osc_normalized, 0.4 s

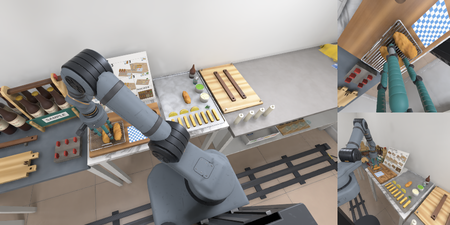R 439 372 68, 0 0 -100, 0 -100 0, 64. Base. Camera 8 150 803, 53 -15 -84, -27 -96 0

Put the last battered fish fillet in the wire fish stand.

[0.142, -0.494, 0.158, 0.000, 0.000, 0.000, 0.01, 0.000, 0.000, 0.000]
